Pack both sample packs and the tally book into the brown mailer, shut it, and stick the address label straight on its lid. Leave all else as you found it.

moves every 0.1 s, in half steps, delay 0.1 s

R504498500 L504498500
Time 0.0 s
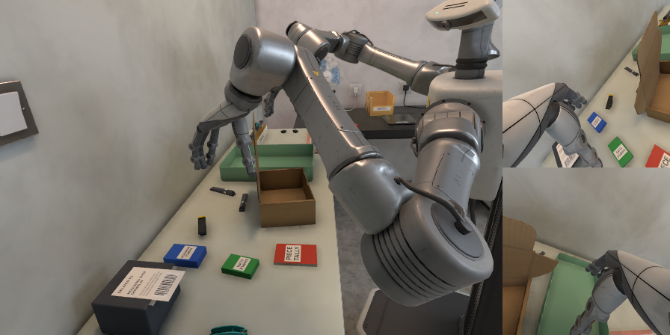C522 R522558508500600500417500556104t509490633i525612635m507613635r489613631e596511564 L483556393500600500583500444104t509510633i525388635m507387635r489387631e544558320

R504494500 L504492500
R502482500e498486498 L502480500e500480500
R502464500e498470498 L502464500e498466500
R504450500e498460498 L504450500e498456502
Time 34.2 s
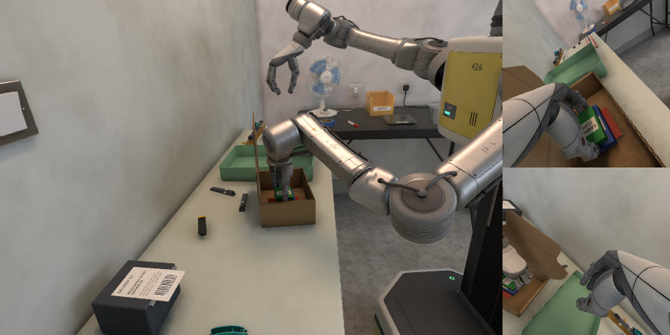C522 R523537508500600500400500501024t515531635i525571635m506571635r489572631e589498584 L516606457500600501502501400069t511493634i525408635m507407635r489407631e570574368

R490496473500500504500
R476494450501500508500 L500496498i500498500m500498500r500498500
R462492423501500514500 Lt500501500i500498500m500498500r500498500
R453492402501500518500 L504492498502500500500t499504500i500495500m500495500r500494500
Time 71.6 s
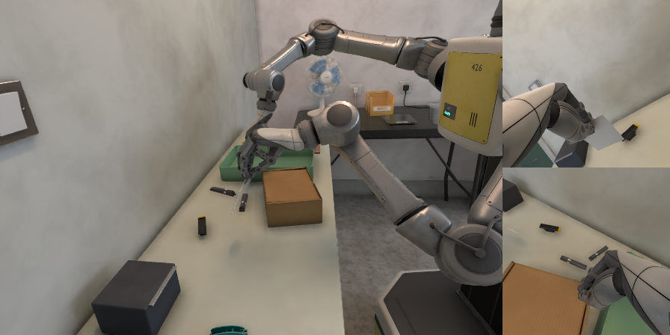C522 R506584479538587470411543513000t518544634i525555636m506553635r488555632e565499552 L495569419442581504581558495000t517458634i524447635m507444635r489448631e590598366

L561502591500496498500t498489497e489516567
L563502591500496498500t498489497i499504499e490516571
Ri499497499 L563502591500496500500t497489496e490514577
L561500589498494500500t497489496e492510580
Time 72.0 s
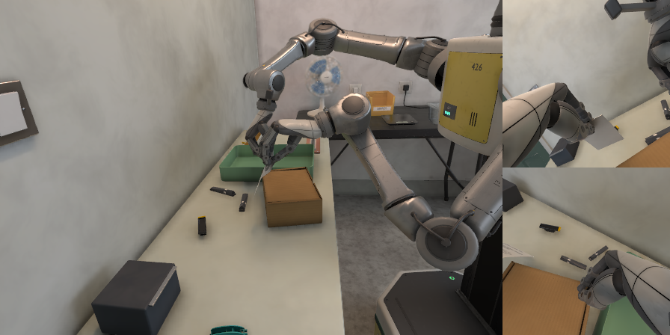C522 R506584479538587470411543513000t518545634i525555635m506553635r488555632e565499552 L508569438442582502582558498000t517458634i525446636m507444636r489448631e588601381

L558502585t497491496e494508578
L552500576500496498500t497491497i499507497e496504572
L542500557t497491497e498502556
L529500538500498500500t496491497
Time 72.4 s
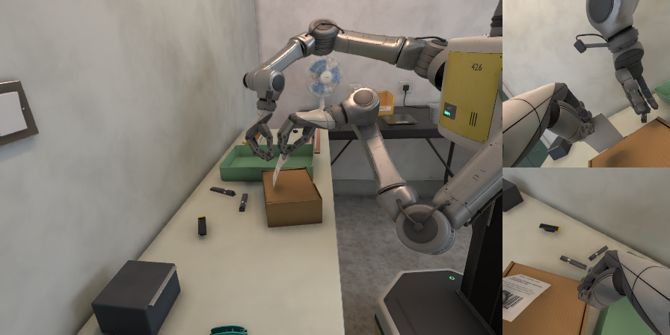C522 R506584479538587470411543513000t518544634i525555635m506553635r488555632e565499552 L519569455442582499582558501000t517457634i525446636m507444635r489448631e588603395

L515502517t496491497i498506498
Lt496491497
L502498498t496491497
Lt496491497
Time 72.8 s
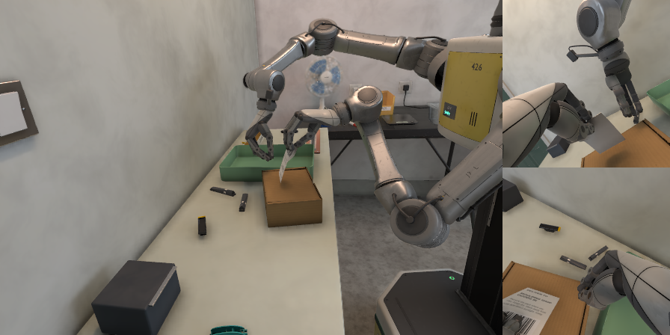C522 R506584479538587470411543513000t518544634i525555635m506553635r488555632e565499552 L522570458442582499582558502000t517457634i525445636m507444635r489448631e588603398

Lt496491497
Lt496491497
Lt496491497
L500500496t496491497
Lt496491497
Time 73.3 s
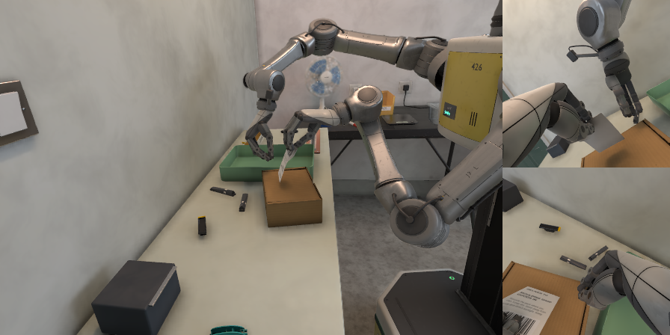C522 R506584479538587470411543513000t518544634i525555635m506553635r488555632e565499552 L522570458442582499582558501000t517457634i525446636m507444635r489448631e588603398

Lt496491497
Lt496491497
Lt496491497
L496500498500498500500t496491497
L480506498500496500500t496491497
L470514498502494500500t496491497
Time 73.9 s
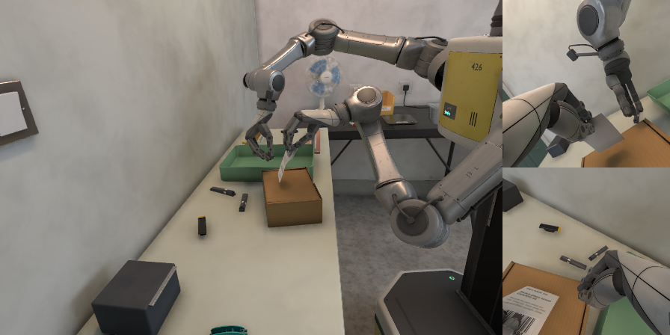C522 R506584479538587470411543513000t518544634i525555635m506553635r488555632e565499552 L521570458442582498582558502000t517457634i525446636m507444635r489448631e588603398

L470522498502494500500t496491497
L484524499t496491497
L504524498t496491497
L520524500t496491497e517514489
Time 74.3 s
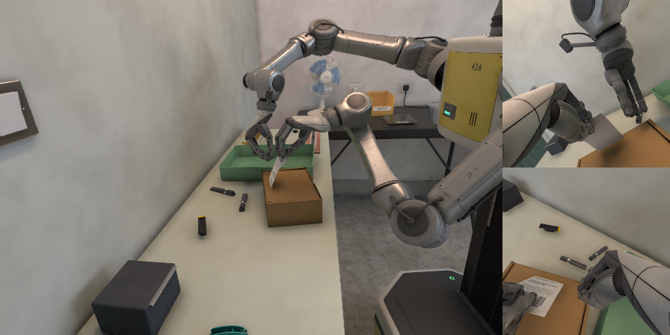C522 R506585479538587470411543513000t518544634i525555635m506553635r488555632e565499552 L516575458443582497582557505000t517457634i525446636m507444635r489448631e589604397

L526524500t496491497e517514489
L526524498500498500500t496491497e519514491
L526522498t496491497
R503500490 L526524500t496491497
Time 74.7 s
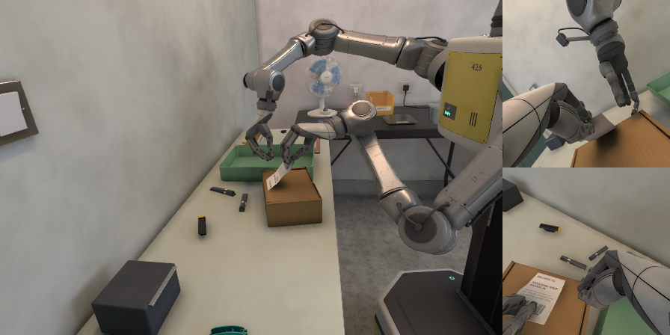C522 R506584479538587470411543513000t518544634i525555635m506553635r488555632e565499552 L521580458442582497581558506000t517458634i525446636m507444635r489448631e594608395

R506504476 L524526500t496491497
R508510452 L520528500t496491497
R509516431 L516528499t496491497
R511520417e475508432 L514530499t496491497
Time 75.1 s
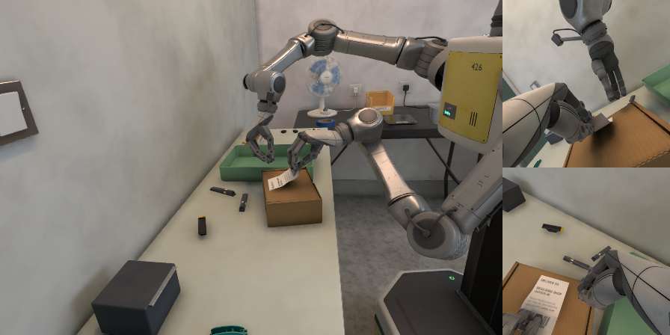C522 R507586473538587470411543513000t518544634i525555635m506553635r488555632e562500546 L525586458442582497581558506000t517458634i525446636m507444635r489448631e599611394

R511520413 L512528499t496491497
R510520425 L508520497t496491497
R508522448 Lt496491497
R506526472 Lt496491497
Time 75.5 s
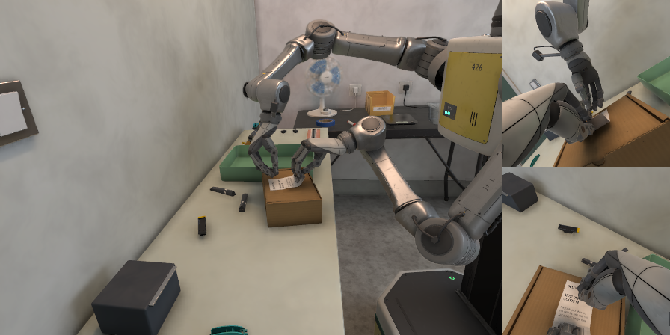C522 R508591456539587470411544513000t518544634i525555635m506553635r488555632e558502533 L527592458442582497582558506000t517458634i525446636m507444635r489448631e602613392

R505526488 L502498502t496491497
R504520496 Lt496491497
Lt496491497
Rm500501500 Lt496491497m500503499
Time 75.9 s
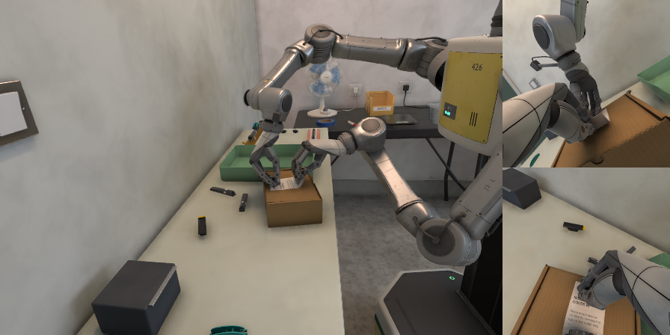C522 R508596454538587470411543513000t518544634i525555635m506553635r488553631e558505531 L527592458443582497582558506000t517458634i525446636m507444635r489448631e602613392

Lt496491497
R502502500 Lt496491497
Lt496491497
Lt497493498i499505498
